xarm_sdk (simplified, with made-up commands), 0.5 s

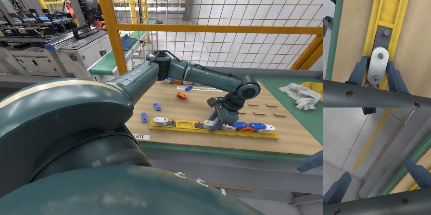R 394 -134 178, 0 0 -100, 0 100 0, 110. L 459 163 43, -17 17 -97, 71 71 0, 38. Base. Head 50 44. Camera 82 63 459, 46 55 -69, 77 -64 0
right.set_servo_cartesian([393.9, -134.2, 177.6, -180.0, -0.1, 179.9])
right.set_gripper_position(850)
left.set_servo_cartesian([458.6, 162.6, 43.1, -180.0, -14.0, 135.0])
left.set_gripper_position(295)
base.move(0.0, 0.0, 0.0)
head.move(50.1, 44.0)

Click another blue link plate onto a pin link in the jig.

right.set_servo_cartesian([393.9, -134.2, 177.7, -180.0, -0.1, 179.9])
left.set_servo_cartesian([458.6, 162.7, 71.1, -180.0, -13.9, 135.0])
